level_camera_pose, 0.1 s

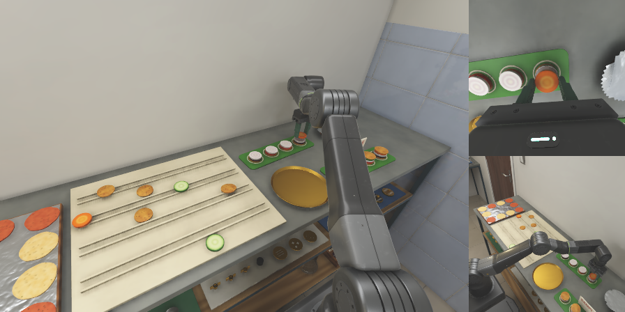R 327 547 920, 0 100 0, 87 0 49, 48. Base. Camera 601, 2 60 80, 100 -3 0
R582637480500600500587500549048 B500500500

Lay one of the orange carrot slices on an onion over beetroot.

R582637480500600500587500549046
